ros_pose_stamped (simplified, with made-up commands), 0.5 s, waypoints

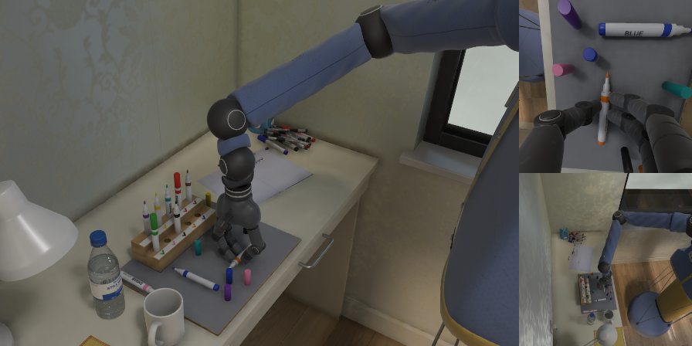R 645 -176 30, -2 -1 -100, 100 -5 -2, 9, tips 0 -17 176, 15 15 178, -15 14 178. Base. Camera 151 670 922, 39 -74 -56, -87 -48 3
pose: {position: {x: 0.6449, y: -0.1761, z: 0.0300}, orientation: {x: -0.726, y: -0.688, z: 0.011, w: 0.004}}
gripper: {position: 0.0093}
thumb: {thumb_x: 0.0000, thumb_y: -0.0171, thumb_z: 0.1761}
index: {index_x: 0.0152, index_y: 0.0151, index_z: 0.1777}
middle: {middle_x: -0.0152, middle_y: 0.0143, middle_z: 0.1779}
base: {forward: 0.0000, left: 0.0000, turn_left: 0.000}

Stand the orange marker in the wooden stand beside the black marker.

pose: {position: {x: 0.6437, y: -0.1760, z: 0.0491}, orientation: {x: -0.725, y: -0.688, z: 0.014, w: 0.005}}
gripper: {position: 0.0000}
thumb: {thumb_x: 0.0000, thumb_y: -0.0131, thumb_z: 0.1746}
index: {index_x: 0.0152, index_y: 0.0111, index_z: 0.1768}
middle: {middle_x: -0.0152, middle_y: 0.0106, middle_z: 0.1768}
